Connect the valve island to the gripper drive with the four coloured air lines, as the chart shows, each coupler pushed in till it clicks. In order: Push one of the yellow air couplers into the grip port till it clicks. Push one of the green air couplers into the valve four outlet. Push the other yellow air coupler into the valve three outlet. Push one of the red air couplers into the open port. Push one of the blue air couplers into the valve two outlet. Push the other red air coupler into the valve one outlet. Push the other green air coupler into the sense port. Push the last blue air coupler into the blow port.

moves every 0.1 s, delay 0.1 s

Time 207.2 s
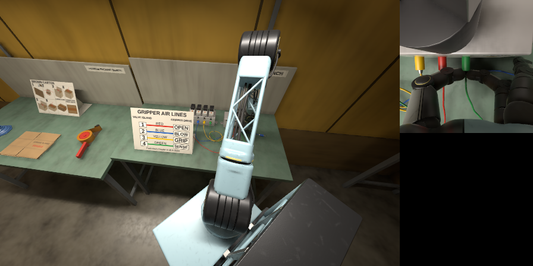C549 R580716448498592538598509483000t500486657i530606671m500510657r470606671e548549379

Ri500496502r500492504
hold
Ri500498501r500496502
R501498503
R500498499i500498501m500476485r500498501
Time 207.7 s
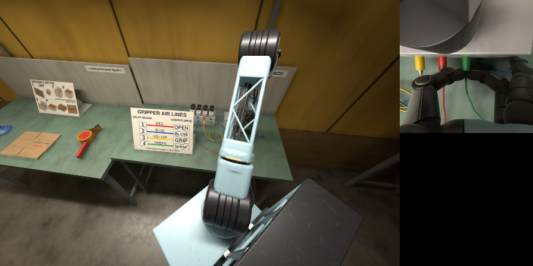C549 R580716448498592538598509483000t500486657i530600674m500510657r470597675e548548379

R500498498t500512492i500505497m500483490r500504498
Rt500502497i500515491m500496498r500519489
Rt500494500i500516490m500506502r500523485
Rt500494500i500515489m500508502r500521485
Rt500494500i500511491m500508502r500513490
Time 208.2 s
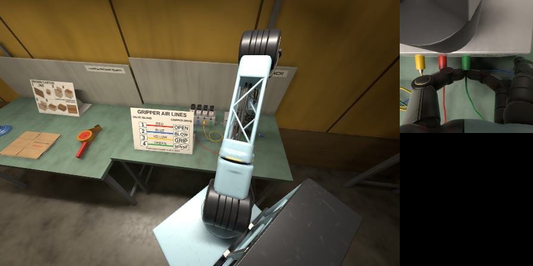C549 R580715447498592538598509483004t500484658i530612668m500512658r470612667e548548378

Rt500497500i500510492m500504501
Rt500499500
R500499500m500499500
R499495497
R499490494
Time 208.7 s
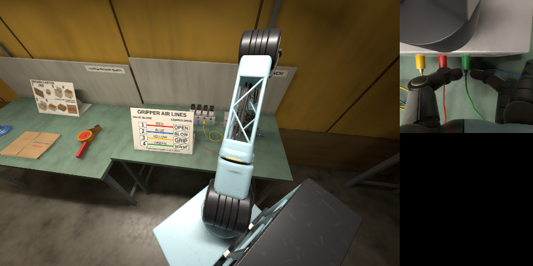C549 R580715447498592538598509483015t500480657i530625657m500518660r470624658e548548378

R500485491
R501482489
R507481489499501500500
R512483489499502500500t500498500m500502500
R514488492498505499500t500495500m500506500
